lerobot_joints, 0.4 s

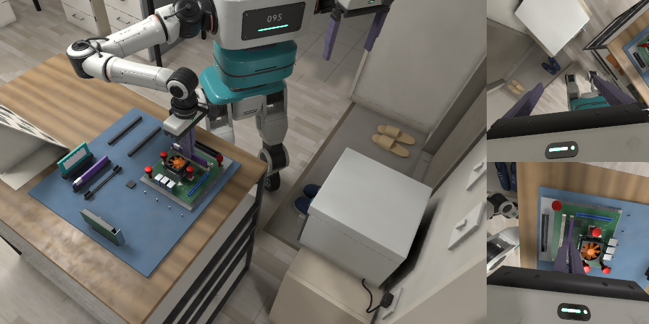R joints 62 78 -58 127 -92 97 11, 345 -340 71, 0 -1 -100, 58 -82 0, 6. L joints 129 36 -86 103 128 -107 74, 346 136 327, 0 0 -100, 0 -100 0, 128. Torso joints 357. Base. Camera 1029 -497 903, -56 28 -78, 38 92 6
{"right_j1.pos": 62.3, "right_j2.pos": 78.4, "right_j3.pos": -58.1, "right_j4.pos": 126.5, "right_j5.pos": -91.8, "right_j6.pos": 97.1, "right_j7.pos": 11.1, "right_grip.pos": 4, "left_j1.pos": 128.7, "left_j2.pos": 35.5, "left_j3.pos": -86.2, "left_j4.pos": 103.0, "left_j5.pos": 128.0, "left_j6.pos": -106.8, "left_j7.pos": 74.4, "left_grip.pos": 100, "t1.pos": 356.6, "forward.pos": 0.0, "left.pos": 0.0, "turn_left.pos": 0.0}

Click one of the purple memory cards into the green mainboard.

{"right_j1.pos": 61.2, "right_j2.pos": 78.4, "right_j3.pos": -58.9, "right_j4.pos": 126.5, "right_j5.pos": -93.0, "right_j6.pos": 95.8, "right_j7.pos": 11.0, "right_grip.pos": 0, "left_j1.pos": 128.6, "left_j2.pos": 35.5, "left_j3.pos": -86.2, "left_j4.pos": 102.9, "left_j5.pos": 128.0, "left_j6.pos": -106.8, "left_j7.pos": 74.4, "left_grip.pos": 100, "t1.pos": 356.5, "forward.pos": 0.0, "left.pos": 0.0, "turn_left.pos": 0.0}
